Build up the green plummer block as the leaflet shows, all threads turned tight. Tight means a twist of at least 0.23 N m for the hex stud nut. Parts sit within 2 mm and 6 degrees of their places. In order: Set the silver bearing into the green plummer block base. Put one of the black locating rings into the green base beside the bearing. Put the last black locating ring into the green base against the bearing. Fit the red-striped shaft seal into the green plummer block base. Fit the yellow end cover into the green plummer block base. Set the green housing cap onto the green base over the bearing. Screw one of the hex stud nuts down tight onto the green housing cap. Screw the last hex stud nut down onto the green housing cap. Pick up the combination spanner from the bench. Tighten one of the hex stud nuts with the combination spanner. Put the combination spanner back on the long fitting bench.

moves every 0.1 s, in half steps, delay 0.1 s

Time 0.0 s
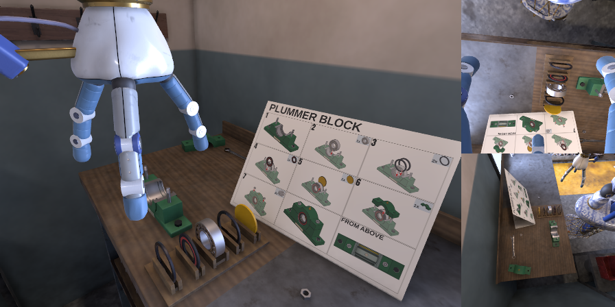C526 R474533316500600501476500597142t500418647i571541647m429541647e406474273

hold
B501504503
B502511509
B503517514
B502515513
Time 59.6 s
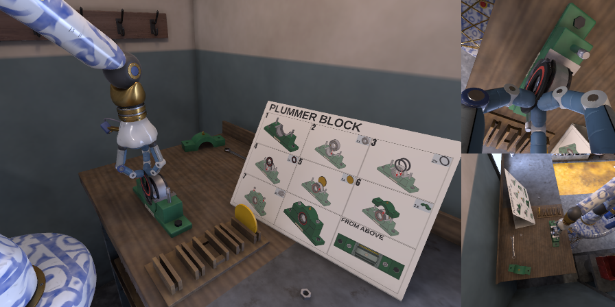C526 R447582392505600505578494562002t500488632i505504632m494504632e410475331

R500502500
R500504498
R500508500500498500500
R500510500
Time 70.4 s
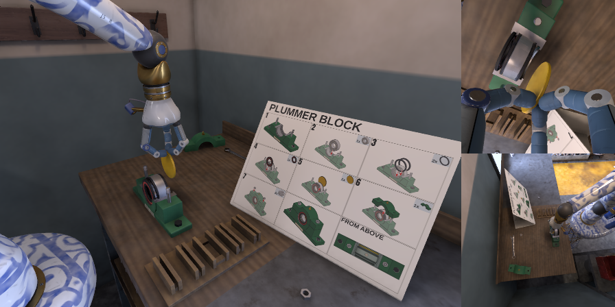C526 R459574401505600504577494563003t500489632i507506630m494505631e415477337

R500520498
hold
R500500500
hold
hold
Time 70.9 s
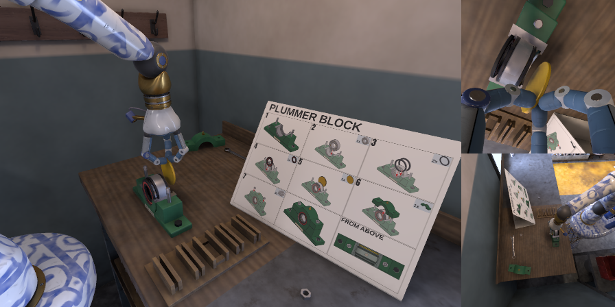C526 R459577401505600504577494563003t500489632i507506630m494505632e416478339

Rm502492497
R500500500
R496506497
R491514492
R489518492502500498500
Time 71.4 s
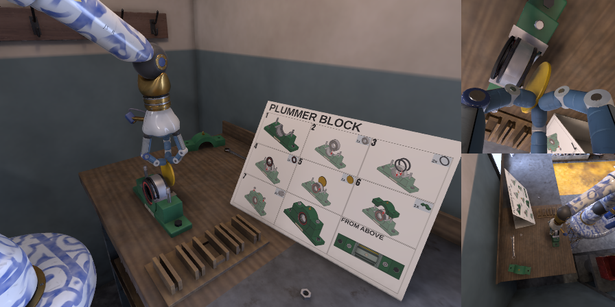C526 R459579401505600504577494563003t500489632i507505630m494505632e416478339

R489518492
R493518494
R498516498
R500510500
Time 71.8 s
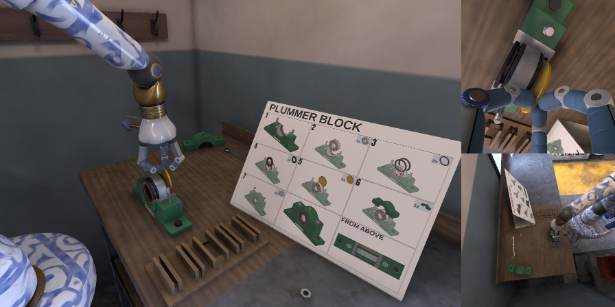C526 R457583399505600505577493563003t500489632i507505630m494505632e416478338

hold
Rt500508494m501492497
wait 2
R500500500
R500504500
R500506500
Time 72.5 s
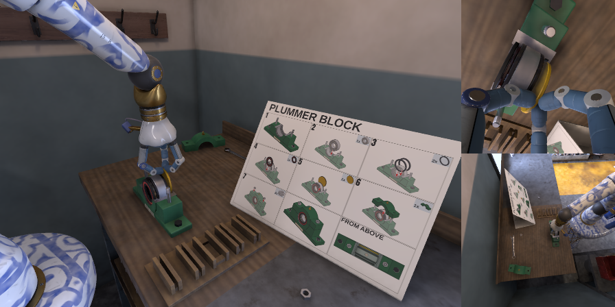C526 R457584400505600505577493563003t500489632i507505630m494505632e416478339

R500504500
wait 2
R500500500t500506495i496497497m502496498
Rt500502498i499499499m500498499
Rt500499500i501500500m499500500
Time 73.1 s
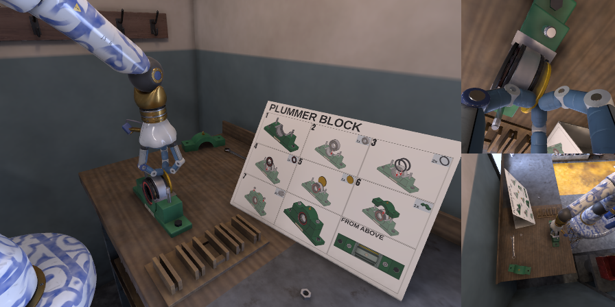C526 R457585400505600505577493563003t500489632i507505630m494505632e416478339

Rt500498500i501501500m499501500
Rt500498500i502501500m498501500
Rt500498500i502501500m498501500
Rt500498500i503501500m495502500
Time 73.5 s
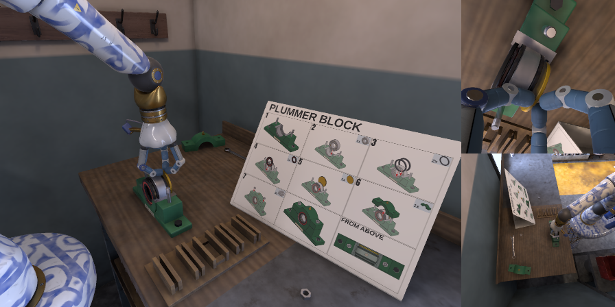C526 R457585400505600505577493563007t500486632i508506631m492506632e416478339

Ri504501501
hold
Ri502501501
hold
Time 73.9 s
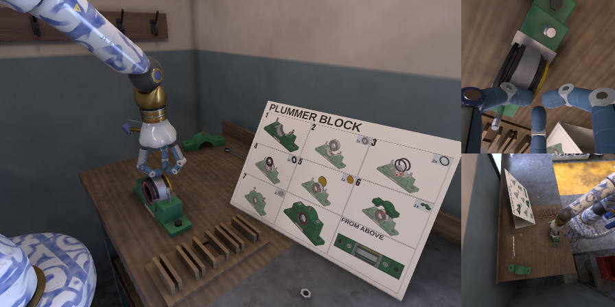C526 R457585400505600505577493563014t500485632i512507631m488508632e416478339

Ri501500501m499500500
Rm499500501
R500498500
R500484500
R501468506500502500500
R506462532504516503500
R510466559507532507500
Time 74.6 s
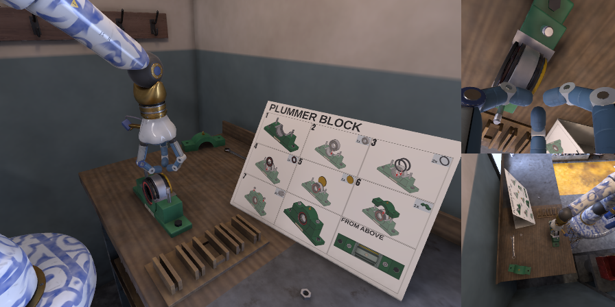C526 R457581400505600505578492563015t500484632i513508632m487508633e416478338

R514478580510544510500
R516490593512550511500
R519498600514552509500
R519502606517554506500
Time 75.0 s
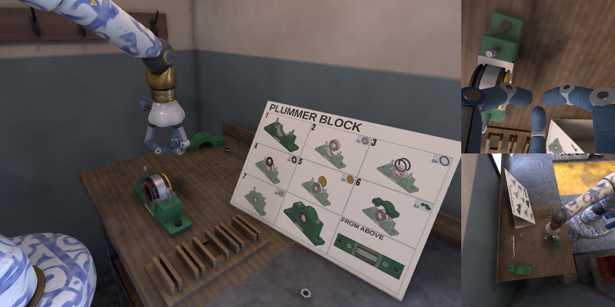C526 R459576416501599511593495536015t500484632i513508632m487508633e420481346

R519502606520556504500
R517500606520556502500
R517500608520556500500
R517502608521556498500
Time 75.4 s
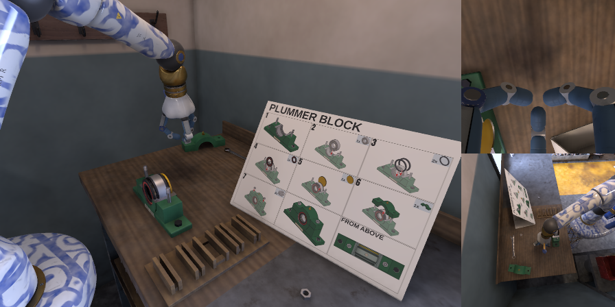C526 R463576439503597522600498495015t500484632i513508632m487508633e424488359

R517502608521556496500
R517500608522554494500
R517500609520556492500
R515502605518554491500
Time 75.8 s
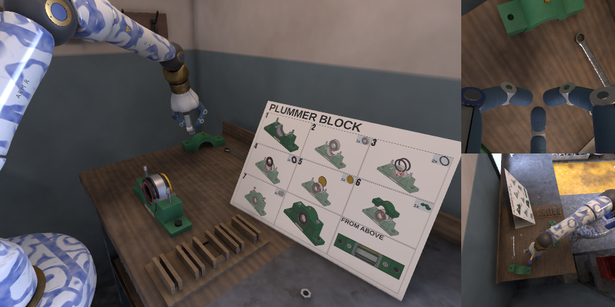C526 R467576463516594531589500455015t500484632i513508632m487508633e422497373

R516508603518552489500
R514514595517550487500
R511528578515544489500
R507542558513538488500
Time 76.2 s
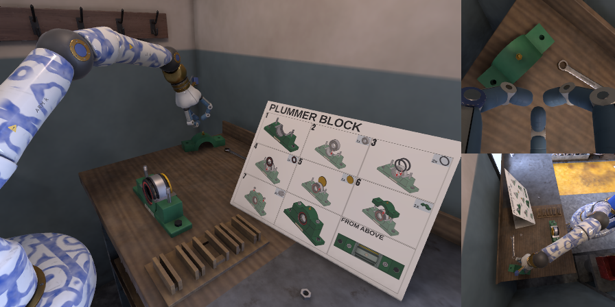C526 R471577484534589532565503424015t500484632i513508632m487508633e418516390

R504544531508530489500
R500540512506522493500
R502522502503512495500
hold
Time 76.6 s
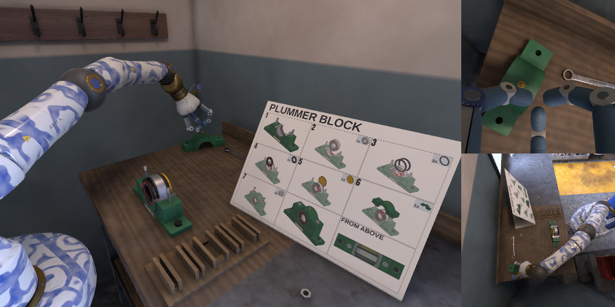C526 R472586492546584528546504411015t500484632i513508632m487508633e417533398

hold
hold
R500500500t500497503i503501503m498501502
Rt500484511i515508511m486508511
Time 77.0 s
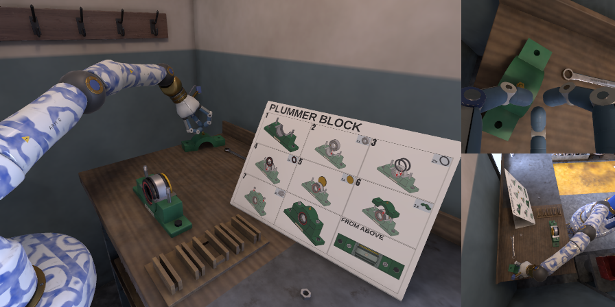C526 R472587492548584527544504410015t500484632i513508633m487508633e416533398

Rt500462517i535520517m465520517
Rt500444511i545526512m455526512
Rt500454502i539523502m460523502
Rt500472496i526515496m474515496
